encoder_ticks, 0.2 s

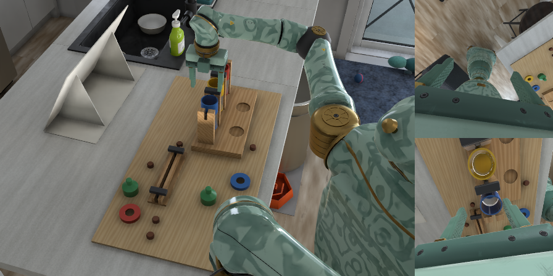R joints 88 119 -74 96 -129 123 -118, 179 -663 1125, 0 -1 -100, -80 60 0, 70. L joints 135 15 -101 81 -92 119 -156, 435 49 1297, 0 0 -100, 0 -100 0, 110. Torso joints 382. Base. Camera 599 312 1983, -28 -64 -71, -92 40 0
3049,3401,1204,3141,585,3447,709,70,3583,2221,899,2974,996,3400,277,110,382,0,0,2048

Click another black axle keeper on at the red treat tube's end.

3076,3338,1185,3161,568,3453,790,70,3585,2220,899,2972,997,3402,275,110,381,0,0,2048
